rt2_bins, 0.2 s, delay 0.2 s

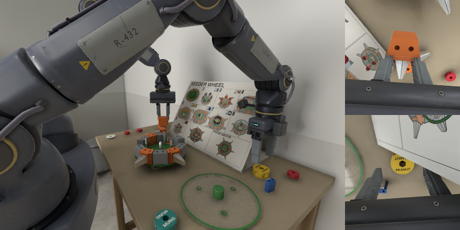R 620 -235 63, 0 0 -100, 100 5 0, 65. L 488 166 109, 0 1 -100, -83 56 0, 29. Base. Camera 175 -487 300, 47 85 -24, 87 -49 -2

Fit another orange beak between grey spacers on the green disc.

0 128 128 128 128 128 128 105 128 105 126 129 128 104 252 128 128 128
